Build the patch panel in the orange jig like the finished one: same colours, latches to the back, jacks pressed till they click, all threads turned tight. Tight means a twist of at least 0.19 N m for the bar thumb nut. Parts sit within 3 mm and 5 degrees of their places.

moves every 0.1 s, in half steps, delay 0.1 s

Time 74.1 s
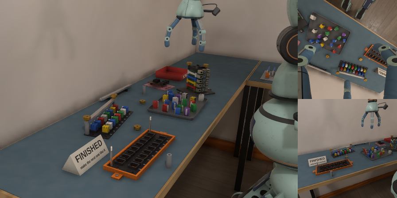C520 R537548530500600499455500410124t500430647i560535647m440535647e610446507

R562552600502500500500t500505500i497498500m503498500
R559568593t500496500i497498500m503498500
R554582587t500499501i491495501m509495501
R541592567t500502500i498499500m502499500
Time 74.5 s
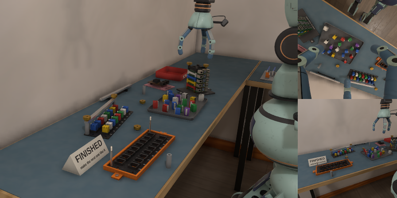C520 R550560550500600499455499410115t500433647i556532647m444532647e608446508

R531596549t500504500i498499500m502499500
R518584529t500508500i493496500m507496500
R510570516t500501500i499499500m501499500
R503540507i503502500m497502500
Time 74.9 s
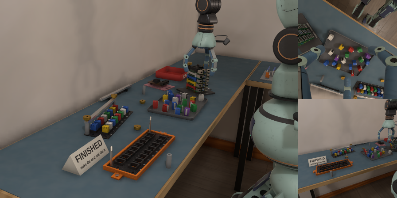C520 R556579560500600499456499410101t500438647i550529647m450529647e597450519

hold
R500500498502500500500
R500500498
hold
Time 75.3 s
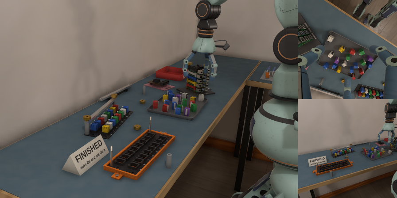C520 R556583560500600500456500410109t500437647i554531647m446531647e593451522

R498500498500502500500t500509499i496498499m504498499
R494502489500508500500t500513499i491495499m509495499
R489504476500514500500i491495500m509495500
R486508468500518500500t500506500i489494500m511494500
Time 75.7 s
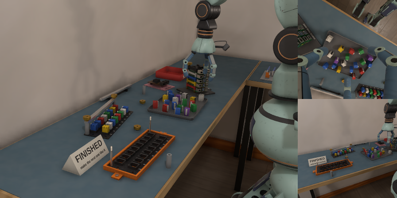C520 R556583558500600500452500412095t500447646i549528646m451528646e593451522

R483514463500522500500t500503500i489494500m511494500
R483524461500526500500t500503500i490494500m510494500
R483532461500528502500t500505500i490494500m510494500
R485538465498530502500t500511500i490494500m510494500
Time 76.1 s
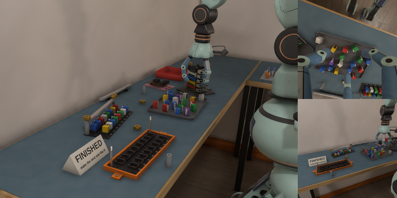C520 R552587550501600501437501422073t500451646i537521647m463521647e591452521

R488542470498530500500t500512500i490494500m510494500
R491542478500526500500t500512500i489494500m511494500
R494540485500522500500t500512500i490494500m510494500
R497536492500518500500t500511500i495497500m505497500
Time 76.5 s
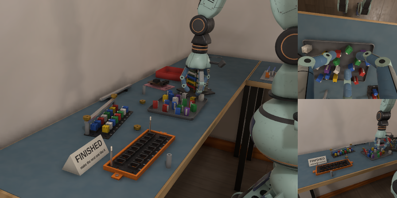C520 R550596545501600500423501437046t500465646i525515647m475515647e584455523

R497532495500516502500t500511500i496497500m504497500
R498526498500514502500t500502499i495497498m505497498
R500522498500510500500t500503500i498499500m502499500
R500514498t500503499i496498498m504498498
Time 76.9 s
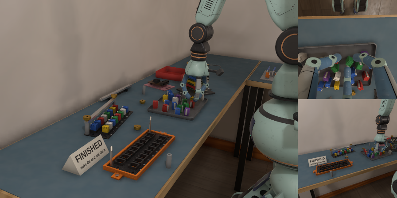C520 R549602544500600500416500446030t500475646i519511646m481511646e577459526

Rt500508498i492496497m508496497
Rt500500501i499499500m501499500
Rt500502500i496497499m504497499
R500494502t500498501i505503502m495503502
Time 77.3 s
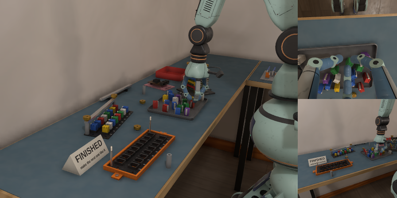C520 R549604543500600500415500447020t500479646i515508645m485508645e576460527

R499470506500496500500
R498444516500490500500t500499501
R495428538500484500500
R491428565500480500500
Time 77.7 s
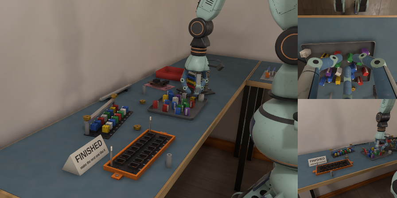C520 R549595546500600500418500443027t500478646i518511646m482511646e581456524

R487448593500478500500
R484474609500478500500
R484500613500480498500
R485520603502480498500
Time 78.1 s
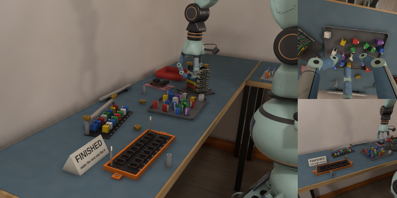C520 R546586566500600500428499430028t500478647i519511646m481511646e586455527

R491550563502486500500
R497572522
R500568502
R500552498
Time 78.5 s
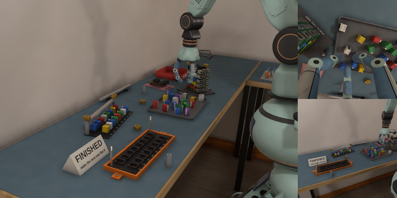C520 R544597578500600499434500425028t500478647i519511646m481511646e579463539

R500528498
R500510500
hold
hold
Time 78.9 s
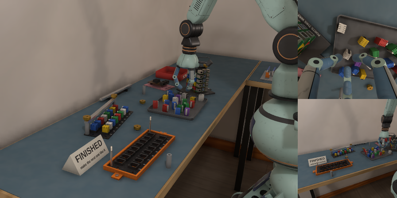C520 R544603578500600500434500425028t500478647i519511646m481511646e575467542

R498512498500496500500
R498526498500494500500
R498532500
R500528500500498500500
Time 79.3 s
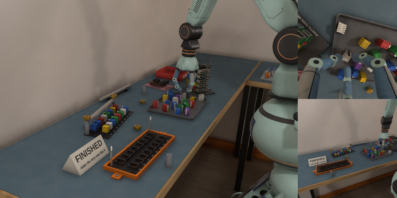C520 R544606577500600500436500423028t500478647i519511646m481511646e574468544

R500522500
R500516500t500505500i497498501m503498501
R500508500
R500502500t500506500i496497500m504498500
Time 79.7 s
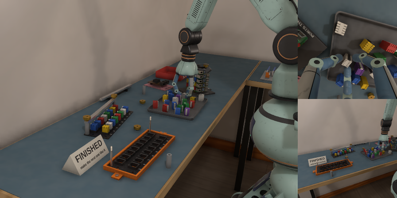C520 R544611577500600500436500423025t500481647i518510647m482510647e571471546

Rt500506500i495497500m505497500
Rt500501500i495497500m503498500
Rt500503498i495497497m505497497
Rt500506496i491495494m509495494
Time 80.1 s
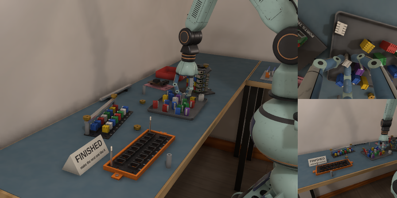C520 R544611577500600500436500423019t500484648i515509648m484509648e571471546

Rt500509496i490494494m511494494
R500496500i490495495
R500476500
R500450498500502500500
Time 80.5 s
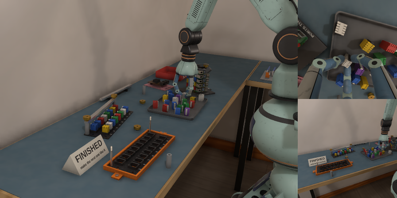C520 R544610577500600500436500423017t500485647i515508646m485509647e571471546

R497426490500516500500
R491414478500532500500
R477418448500550500500
R467434418498564500500
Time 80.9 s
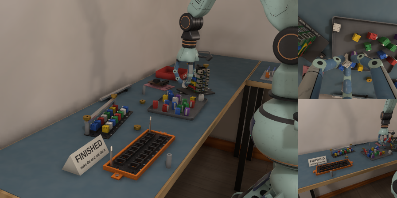C520 R542593574500600501424500435017t500485647i515508646m485509647e578463538

R458458399498570500500
R453480390498572500500
R454494388498572500500
R452498386498572502500
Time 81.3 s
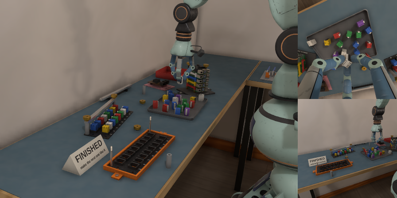C520 R533585552501600501402501482017t500485647i515509646m485509647e582456525

R452502386498572502500
R452504386496572501500
R452502386496572501500
R452502384498572502500
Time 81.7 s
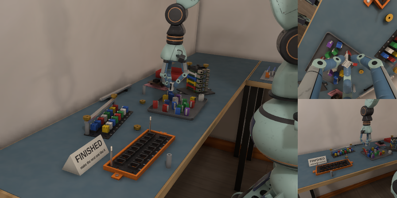C520 R523585528500600501406500535017t500485647i515509646m485509647e578456516

R452502384498572502500
R452502384496574501500
R452502386496572501500
R454504386498572500500
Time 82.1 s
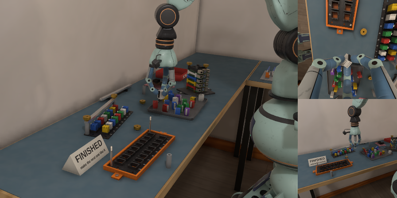C520 R513585503500600501438499578017t500485647i515509646m485509647e573458508

R452502384498572500500
R452502384498572502500
R452504386498572502500
R454508386498574500500
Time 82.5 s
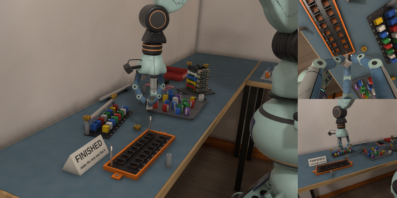C520 R503586479500600501486499599017t500485647i515509646m485509647e565463498

R457528395498572500500
R463550410498566502500
R476570442498550502500
R491578478498528502500
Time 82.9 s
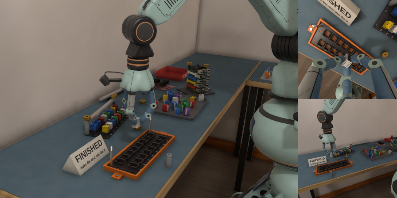C520 R494593458501600501536499593017t500485647i515509646m485509647e555473486

R498570498498512502500
R500552502
R500530500
R500510500500500500500
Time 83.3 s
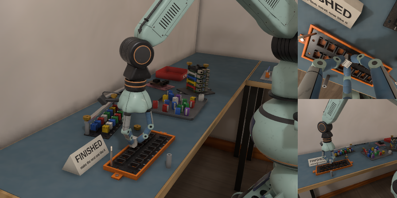C520 R494607456500600500544500590017t500485647i515509646m485509647e548481483

hold
hold
R505500505500494500500
R509500509500490500500m511495495
R507500509500492500500
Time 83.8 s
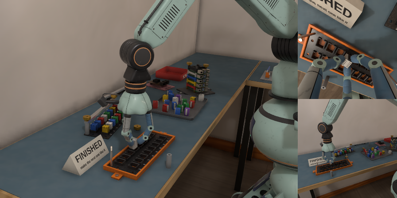C520 R494607457500600500543500590017t500485647i515509646m485509647e548481483

R503504505
R500510500
R500514500
R500512500
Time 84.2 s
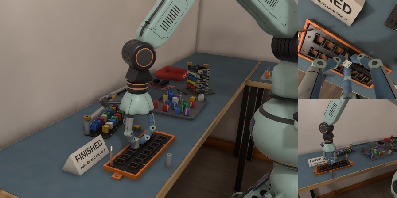C520 R495608458500600500540500592017t500485646i515509646m485509647e548481483

R500512500
hold
hold
hold
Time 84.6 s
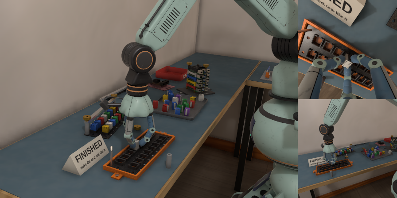C520 R495609458500600500540500592017t500486646i515509646m485509647e547482483

Rt500503499i495497498m505497498
R500504500t500501500i499500500m501500500
R500502500t500498500i502501500m498501500
R500498500t500496500i504502500m497502500
R500484500t500496500m497502500
R500470500
R500470500500504500500t500497500i501500500m499500500
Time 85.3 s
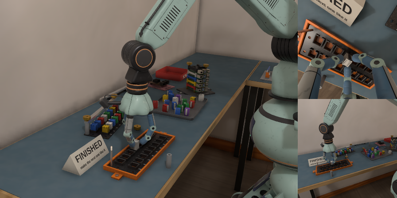C520 R495607458500600500540500592025t500481647i518511647m482511647e548481483

R500482500500508500500t500505500i496497500m505497500
R498494500500508500500t500505500
R500502500t500505500i495497500m505497500
R500502500500500500500t500505500i495497500m505497500
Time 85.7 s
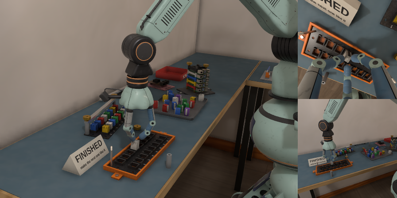C520 R495604458500600500544500590018t500485647i516509647m485509647e550479484

Rt500505500i495497500m505497500
Rt500505500i495497500m505497500
Rt500505500i495497500m505496500
R500502500t500505500i495497500m505496500
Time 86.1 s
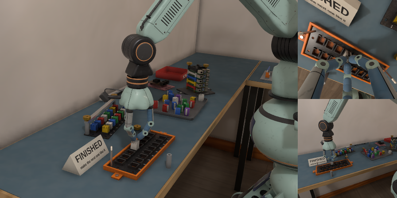C520 R495604458500600500544500590006t500490647i510506647m490506647e550479484

R500506500t500505500i495497499m506497499
R500516500t500503498i495498497m505497497
R500524500t500505497i494496496m507496496
R500528500t500508496i491495495m510494495
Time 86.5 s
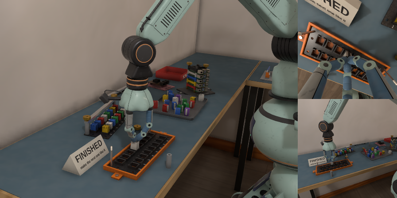C520 R495605458500600500544500590000t500493647i507504647m493504647e549480484

R500528500t500509496i490495495m510495495
R500522500t500510496i489495495m510494495
Rt500511495i488494494m511494494
Rt500511494i487493493m512493493
Rt500512493i486493492m514492492
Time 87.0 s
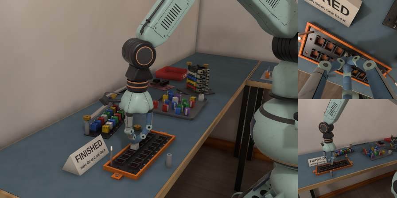C520 R495606458500600500544500590000t500493647i506503646m495503646e548481483

R502518502
R502492502t500506496i492496495m507496495
R505464507500496500500t500495498i504503499m496503499
R517442533500480500500t500486499i512508500m488507500
R536440562500466500500t500486500i512508501m487508501
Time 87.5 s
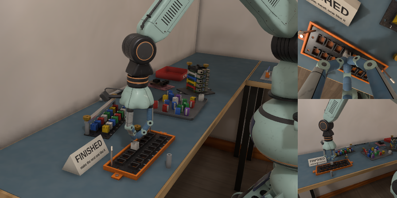C520 R495602459500600500541500591002t500490646i508504645m493504645e550478484

R548462586500458500500
R554486599500456500500m495503501
R556498603502456498500
R558500605502456498500i501500500
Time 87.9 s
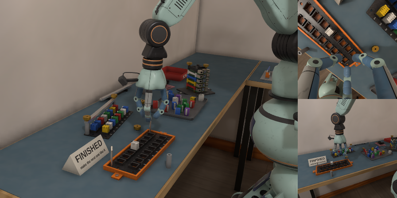C520 R506595478500600499511501599027t500478646i518511647m481511647e559467495

R559500608502454500500
R560500606502454500500
R558500605502456498500
R558500605502456498500
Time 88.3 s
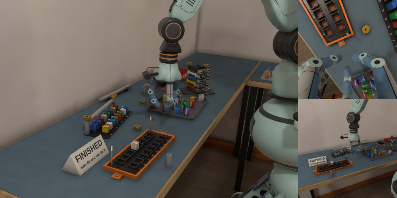C520 R519595501500600500477500597028t500478646i519511647m481511647e567461505

R558500605502454500500
R560500606502454498500
R558500605502454498500
R556500605502454498500
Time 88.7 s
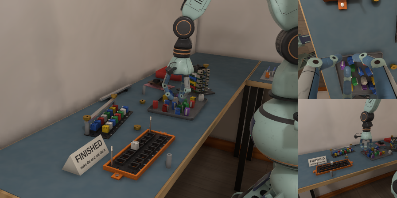C520 R532595524500600500446500584028t500478646i519511647m481511647e575457515

R558500605502456498500
R556504601502458498500
R550514590502460500500
R538524572502466500500
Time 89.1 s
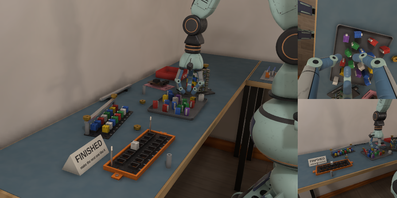C520 R544595545500600499422500562028t500478646i519511647m481511647e580456523

R525534550502474498500
R510536526502482498500
R505526511502490498500
hold
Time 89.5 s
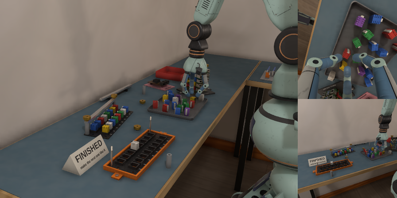C520 R549602554500600500412500548028t500478646i519511647m481511647e578460531

hold
hold
R498512500
R498526498500502500500
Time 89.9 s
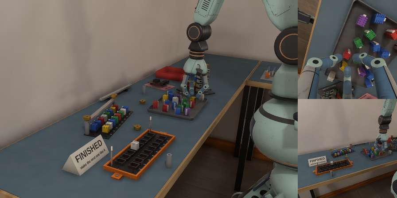C520 R549603555500600500412500547028t500478646i519511647m481511647e577461532

R500532498
R500528500
R500522500
R500516500t500504500i496498500m505497500
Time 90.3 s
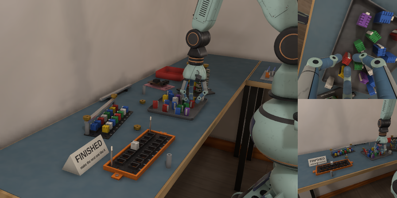C520 R549609554500600500412500548028t500478646i519511647m481511647e573464535

hold
R500502500t500504500i496498500m505497500
Rt500504501i495497500m505497500
Rt500504500i499500499m501500499
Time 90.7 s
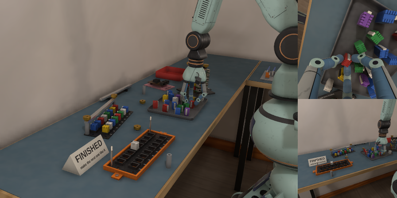C520 R549611554500600500412500548020t500482646i516509647m485508647e571466536

Rt500501499i497498498m504498498
Rt500504497i492496496m509495495
Rt500506496i489493494m512493494
R500496500t500507497i489494495
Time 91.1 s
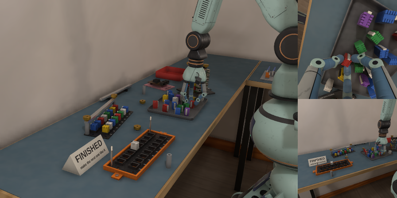C520 R549611554500600500412500548018t500483646i516509647m486508647e571466536

R500474500m510494495
R498448498500502500500
R492426485500512500500i490496495m510495495
R483418465500522500500
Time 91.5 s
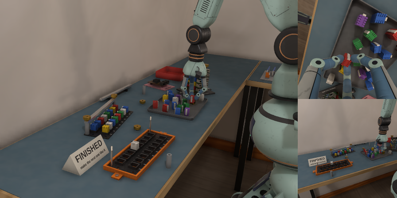C520 R549603554500600500413500550017t500483646i515508646m486507647e575462533

R463438434498532500500
R447464405498542500500
R439486392498546500500
R437498388498546502500
